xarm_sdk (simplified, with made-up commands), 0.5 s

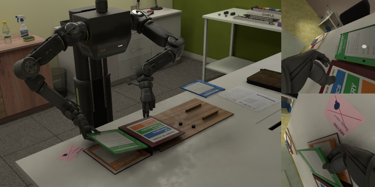R 414 -315 69, 91 40 11, 24 -30 -92, 1, tips 13 31 104, 17 45 105, 4 44 105, -10 42 102, -23 41 92. L 523 -117 147, 7 -5 -100, -82 56 -9, 34, tips 12 -16 104, 20 -63 106, 5 -63 105, -8 -34 56, -18 -33 50. Base. Camera 1669 -1080 920, -71 58 -41, 64 76 -3
right.set_servo_cartesian([414.2, -314.7, 68.7, -83.2, -21.6, -68.8])
right.set_gripper_position(11)
right.move_thumb(12.8, 31.2, 104.2)
right.move_index(17.3, 45.4, 104.9)
right.move_middle(4.0, 44.3, 104.8)
right.move_ring(-9.9, 41.9, 102.1)
right.move_little(-23.1, 41.4, 92.0)
left.set_servo_cartesian([522.9, -116.8, 147.4, -175.0, -0.1, -124.4])
left.set_gripper_position(363)
left.move_thumb(12.2, -15.8, 104.3)
left.move_index(19.8, -62.6, 105.6)
left.move_middle(5.5, -63.0, 105.0)
left.move_ring(-8.3, -33.6, 55.6)
left.move_little(-18.1, -33.0, 49.8)
base.move(0.0, 0.0, 0.0)

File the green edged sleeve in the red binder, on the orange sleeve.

right.set_servo_cartesian([413.9, -315.3, 54.5, -83.5, -21.8, -69.0])
right.set_gripper_position(0)
right.move_thumb(13.3, 72.3, 76.2)
right.move_index(15.9, 22.4, 91.9)
right.move_middle(4.1, 29.7, 96.8)
right.move_ring(-9.5, 38.9, 100.9)
right.move_little(-23.3, 41.6, 92.0)
left.set_servo_cartesian([523.0, -116.9, 147.4, -175.0, -0.1, -124.4])
left.set_gripper_position(365)
left.move_thumb(12.3, -15.6, 104.3)
left.move_ring(-8.9, -33.7, 55.8)
left.move_little(-17.7, -33.0, 50.6)
base.move(0.0, 0.1, 0.0)
